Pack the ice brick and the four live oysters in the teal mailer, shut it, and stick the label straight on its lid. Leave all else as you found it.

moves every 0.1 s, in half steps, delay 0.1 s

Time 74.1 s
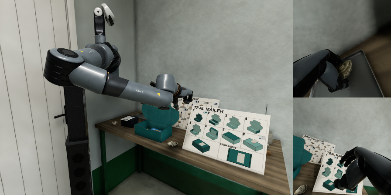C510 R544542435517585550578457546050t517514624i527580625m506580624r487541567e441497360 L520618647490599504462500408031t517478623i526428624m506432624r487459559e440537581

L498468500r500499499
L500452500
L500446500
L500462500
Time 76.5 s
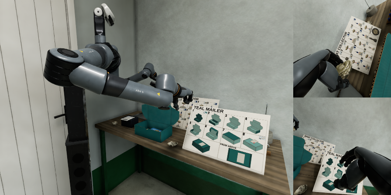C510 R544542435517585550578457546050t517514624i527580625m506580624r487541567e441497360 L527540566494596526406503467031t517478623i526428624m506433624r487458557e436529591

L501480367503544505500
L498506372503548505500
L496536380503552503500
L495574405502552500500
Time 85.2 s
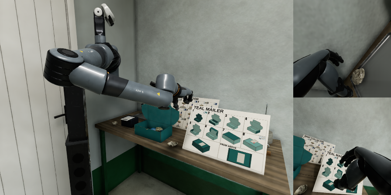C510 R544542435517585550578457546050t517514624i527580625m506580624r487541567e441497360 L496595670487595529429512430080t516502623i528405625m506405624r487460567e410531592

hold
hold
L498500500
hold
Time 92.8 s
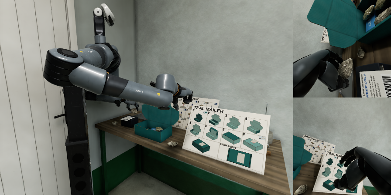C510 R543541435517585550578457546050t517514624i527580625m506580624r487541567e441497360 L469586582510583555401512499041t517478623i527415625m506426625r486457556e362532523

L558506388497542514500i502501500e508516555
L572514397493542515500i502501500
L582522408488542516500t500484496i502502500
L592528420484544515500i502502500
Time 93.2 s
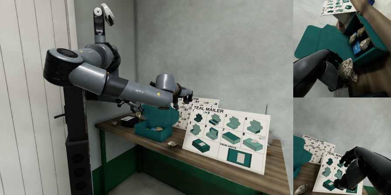C510 R543542435517585550578457546050t517514624i527580625m506580624r487541567e441497360 L483587558517585550404502528041t517478623i527415625m506426625r486457556e364536532

L597528432480544514500i502501500
L597530444478542514500i502501500
L586526456479536510500i502501500
L552514477487522505500i502502500
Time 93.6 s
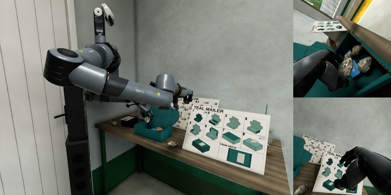C510 R544542435517585550578457546050t517514624i527580625m506580624r487541567e441497360 L504594543521592532418499557041t517478623i527415625m506426625r486457556e385547554

L516504493i502502500
L500500498i502502500
L498500500498500500500i502501500
L500500500i502501500
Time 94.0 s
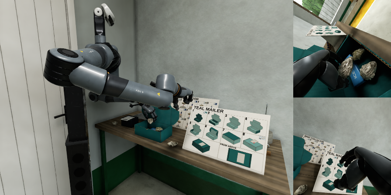C510 R543542435517585550578457546050t517514624i527580625m506580624r487541567e441497360 L508595541521594527421500562040t517478623i527415625m506426625r486457556e394549560

Li502501500
Li502502500
Li502502500
L502516500i502501500
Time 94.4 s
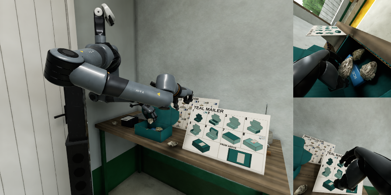C510 R544542435517585550578457546050t517514624i527580625m506580624r487541567e441497360 L509595541521594527421500562040t517478623i527415625m506426625r486457556e394549560

L507544506i502501500
L510558508i502501500e508508490
L508554510i502501500
L508544512i502501500
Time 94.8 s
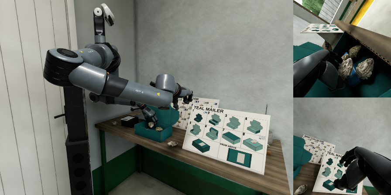C510 R544542435517585550578457546050t517514624i527580625m506580624r487541567e441497360 L510605542521594527421500562040t517478623i527415625m506426625r486457556e395550559

L506536510i502502500
L505524507t500492499i501501501m500508498
Lt500501500i500499500m500501500
Li500498500m500497500
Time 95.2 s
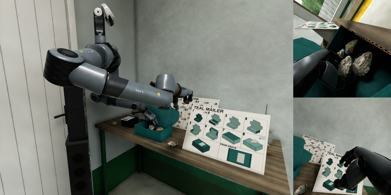C510 R544542435517585550578457546050t517514624i527580625m506580624r487541567e441497360 L511612544521594527421500562037t517476623i527415625m506429624r486457556e397551559

Lt500504500i500497499m500496500
Lt500503500i500497500m500496500
Lt500504500i500496500m500496500
Lt500510500i501493500m500491500r500501504
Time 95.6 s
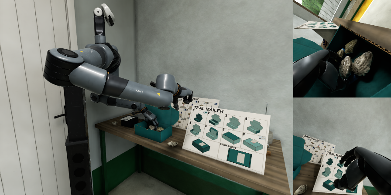C510 R544542435517585550578457546050t517514624i527580625m506580624r487541567e441497360 L511612544521594527421500562045t516480623i527412625m506424625r486457556e397551559

Lt500510500r500501505
Li500497500r500501505
Li500499500r500501505
Lr500501505
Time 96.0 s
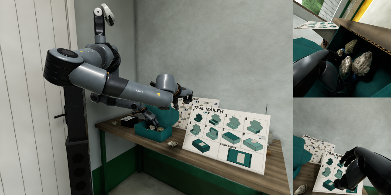C510 R544542435517585550578457546050t517514624i527580625m506580624r487541567e441497360 L511612544521594527421500562062t516490623i528407625m506416625r487458561e397551559

Lr500501504
hold
hold
L498462498r500500501
L496424491
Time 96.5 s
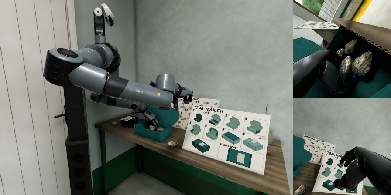C510 R544542435517585550578457546050t517514624i527580625m506580624r487541567e441497360 L511612544521594527421500562063t516490623i528407625m506416625r487460566e397551559

L491406477500498498500i500501500
L487400466500494498500i500502500
L491394465500492498500i500503500e499508477
L499390469500494500500i500504500e517512481
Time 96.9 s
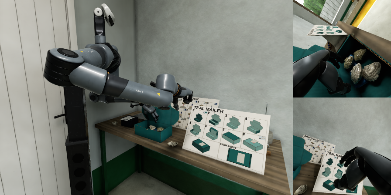C510 R543542435517585550578457546050t517514624i527580625m506580624r487541567e441497360 L509589539522594528420501560062t516490623i528408625m506416625r487459567e394550557

L506388473500496502500i500504500
L509398477499496504500i500505500
L505438487i500505500
L501478496
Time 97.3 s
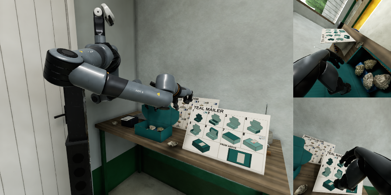C510 R544542435517585550578457546050t517514624i527580625m506580624r487541567e441497360 L510568534520594528418501557060t516490623i527412625m506416625r487459567e401553556

hold
L500500500
hold
hold
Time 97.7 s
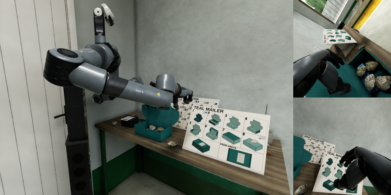C510 R543541435517585550578457546050t517514624i527580625m506580624r487541567e441497360 L510566533519594528418500557058t516490623i527416625m506416625r487459567e403553556

L502502500
hold
hold
L500500500
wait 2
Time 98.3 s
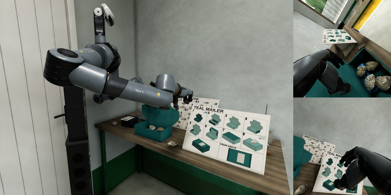C510 R544542435517585550578457546050t517514624i527580625m506580624r487541567e441497360 L510566533519594528418500557058t516490623i527416625m506416625r487459567e403553556

B500500499
B500500494
B500500486
B500500476
R498500498 L500500498 B500500469
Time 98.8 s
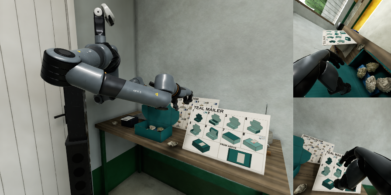C510 R542542432518585549579457544050t517514624i527580625m506580624r487541567e439497360 L512566531520594527419500559058t516490623i527416625m506416625r487459567e405553556

B500500463
B500500457
B500500451
B500500446
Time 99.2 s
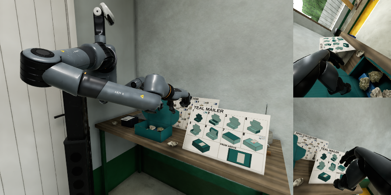C510 R536542417524585547584457534050t517514624i527580625m506580624r487541567e426497359 L517566519523594525427500568058t516490623i527416625m506416625r487459567e414553558

R498500498 B500500440
L500498498 B500500435
B500500430
B501500427
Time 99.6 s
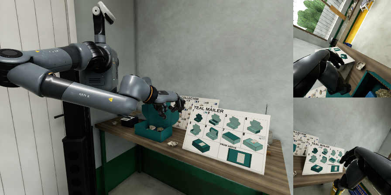C510 R522542396533585541589457518050t517514624i527580625m506580624r487541567e404497360 L524566500527594520441500581058t516490623i527416625m506416625r487459567e428553558

B501500423
B500500421
B500500419
L498500501 B500500418
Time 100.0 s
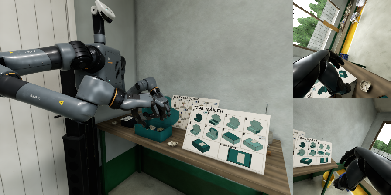C510 R501542375541585533590457497050t517514624i527580625m506580624r487541567e378497367 L527566475531594513462500592058t516490623i527416625m506416625r487459567e447553554

B500500417
B500500417
L500500500500502500500 B500500417
B500500419
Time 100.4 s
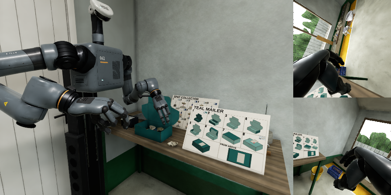C510 R472542358548585521587457474050t517514624i527580625m506580624r487541567e351497381 L522566449534594505486500599058t516490623i527416625m506416625r487459567e465553545

B500500422
B500500425
B500500428
B501500432
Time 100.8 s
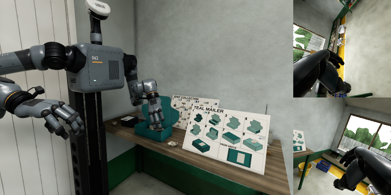C510 R443542349552585509578457454050t517514624i527580625m506580624r487541567e330497401 L513566426534594496511500599058t516490623i527416625m506416625r487459567e481553532

B501500437
L502500501 B500500442
B500500448
B500500455
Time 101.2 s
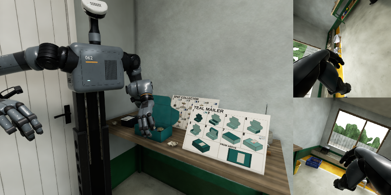C510 R418542347553585499568457440050t517514624i527580625m506580624r487541567e317497420 L502566409532594490530500596058t516490623i527416625m506416625r487459567e491553519

B500500461
R503500499 B500500467
B500500474
L502500501500498500500 B500500482
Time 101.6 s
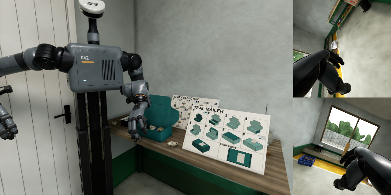C510 R403542349552585493560457433050t517514624i527580625m506580624r487541567e311497433 L493566400531594486540500591058t516490623i527416625m506416625r487459567e495553510

R502500501 L504500502 B500500490
B501500497
B506500506
R503500499 B516500518
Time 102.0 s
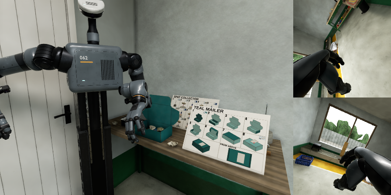C510 R400542349552585491559457431050t517514624i527580625m506580624r487541567e310497437 L492566398531594486542500591058t516490623i527416625m506416625r487459567e496553508

B527501530
B536502540
R511504490 L508506493 B545502548
B553503554
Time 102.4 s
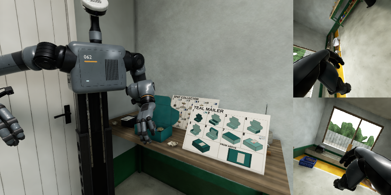C510 R420542337553585497565457438050t517514624i527580625m506580624r487541567e319497419 L506566395532594489533500595058t516490623i527416625m506416625r487459567e499553505

B558503560
B562504565
B565504567
L504500501 B565504568
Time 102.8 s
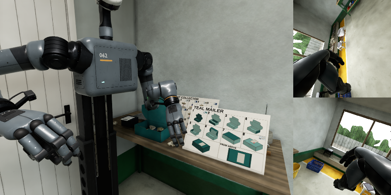C510 R463542318553585507576457451050t517514624i527580625m506580624r487541567e346497380 L536566392534594495514500599058t516490623i527416625m506416625r487459567e508553498

B564504566
B561504564
B556504558
B550503550
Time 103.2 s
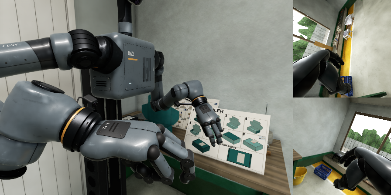C510 R513542307550585518585457468050t517514624i527580625m506580624r487541567e385497344 L569566394534594502493500600058t516490623i527416625m506416625r487459567e519553493

R496496505500500500500 B542502541
B533502533
R492498503 L494498502 B523501524
R491498501 B513501511
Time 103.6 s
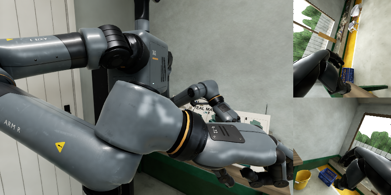C510 R544542306546585524588458479050t517514624i527580625m506580624r487541567e415496324 L588566399533594507481500598058t516490623i527416625m506416625r487459567e526553491

R489496502 L491496501 B504501504
R489496502 L491496501 B498501507
B495501516
B493500527
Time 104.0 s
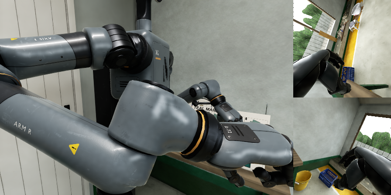C510 R545542306547585525588458480050t517514624i527580625m506580624r487541567e420496322 L589566400533594507479500598058t516490623i527416625m506416625r487459567e528553490

R505500501 B491500536
L504502503 B490500542
B488500547
B486500553
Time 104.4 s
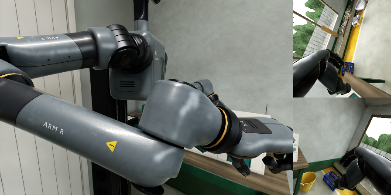C510 R555542316543585530590458491050t517514624i527580625m506580624r487541567e428496316 L586566415532594511467500595058t516490623i527416625m506416625r487459567e514553497

R496498502 B484500559
L498498501 B482499566
R501500502 B480499572
L501500502 B480499577
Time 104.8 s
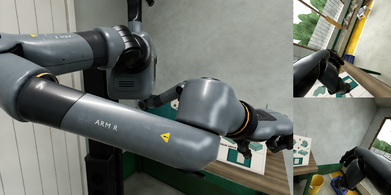C510 R564542330538585537590457505050t517514624i527580625m506580624r487541567e437496311 L579566433530594516453500588058t516490623i527416625m506416625r487459567e498553501

B479499580
B478498584
R500500500 B477498586
B477498587
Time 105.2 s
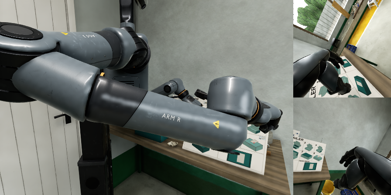C510 R575542354528585544587458526050t517514624i527580625m506580624r487541567e455496305 L565566457525594522434500575058t516490623i527416625m506416625r487459567e471553505

B477498586
B477498587
L500500500 B477498586
B477498584
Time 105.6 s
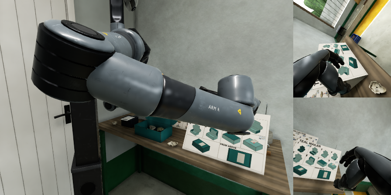C510 R579542381516585550577458547050t517514624i527580625m506580624r487541567e476496304 L544566479519594528417500556058t516490623i527416625m506416625r487459567e440553501

B478498580
B479498576
B480498572
R501500498 B481498567
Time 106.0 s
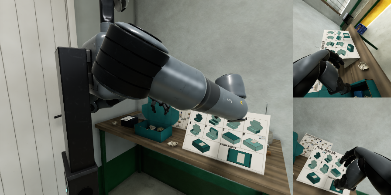C510 R576542407504585552564457564050t517514624i527580625m506580624r487541567e495496308 L519566493512594532406500535058t516490623i527416625m506416625r487459567e413553491

B483498560
B485498553
L501500498 B487499546
B489499539
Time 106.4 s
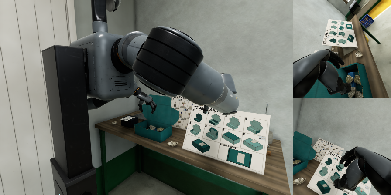C510 R570542425494585552551457575050t517514624i527580625m506580624r487541567e508496314 L499566500506594533401500517058t516490623i527416625m506416625r487459567e394553478

R501500498 L503500500 B491499533
B492499526
B495499517
R501500499 L501500499 B497499509
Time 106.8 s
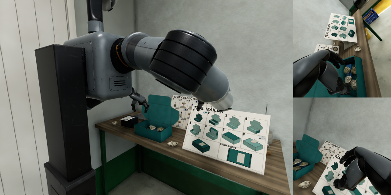C510 R566542434489585552544457579050t517514624i527580625m506580624r487541567e515496318 L488566502503594534400500508058t516490623i527416625m506416625r487459567e384553469

hold
hold
hold
hold
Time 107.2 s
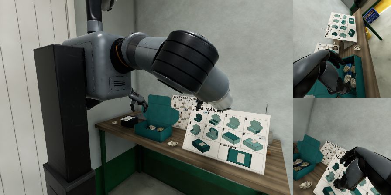C510 R566542435489585551543457580050t517514624i527580625m506580624r487541567e516496319 L487566502502594534400500507058t516490623i527416625m506416625r487459567e383553467

hold
R501514548506510503500 L490492548481482488500 B500500500
R501528595511518505500t500501500i500499500 L483484597463464478500t500497500i500503500m500503500
R499528612512520508500 L484482622455458474500t501496500i500502500m500502500
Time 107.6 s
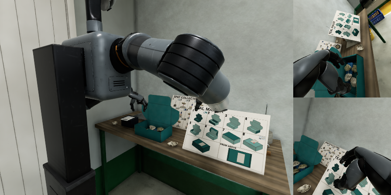C510 R566544442490583555548456576050t517514624i527580625m506580624r487541567e519498320 L485565508505597525400506497058t516490623i527416625m506416625r487459567e383553467

R496520606509520508500 L488482632454458473500t501491500i500504500m500504499r500500497
R490514589507516507500t500505500i500498500m500498500r500500499 L491484632454458473500t500496500i500504500m500504500r500501500
R486508573504514507500t500502500r500499500 L491486629454460476500t500497500i500502500m500502500
R489506558500512508500t500504500i500498500m500498500 L492490628453460477500t500492500i500505500m500505500r500500499e561496552
